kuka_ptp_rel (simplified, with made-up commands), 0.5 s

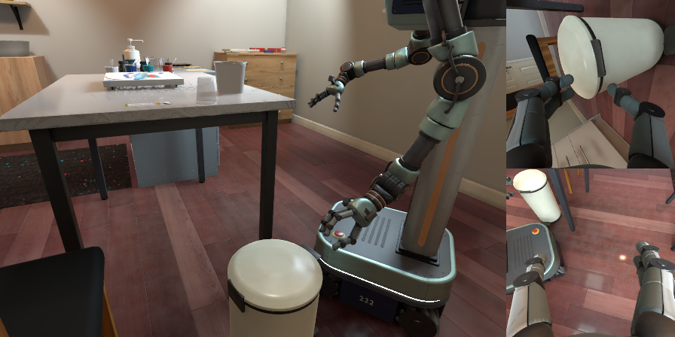R joints -15 45 89 95 -65 -1, 400 -327 639, 26 70 -67, 94 -33 3, 126, tips 0 -75 146, 12 74 147, -12 74 147. L joints -33 -3 53 -113 -49 147, 117 369 408, 49 68 -55, -45 -34 -83, 49, tips 0 34 145, 12 -32 146, -12 -32 146. Torso joints 579. Camera -26 1046 896, 47 -79 -39, -86 -52 2

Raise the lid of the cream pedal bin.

R: PTP_REL {A1 -0.41, A2 0.87, A3 0.78, A4 0.65, A5 0.35, A6 0.51}
L: PTP_REL {A1 -0.96, A2 -0.09, A3 1.84, A4 0.65, A5 0.33, A6 -1.12}
L: GRIP(49.3)
SET_torso({t1 -31.2})
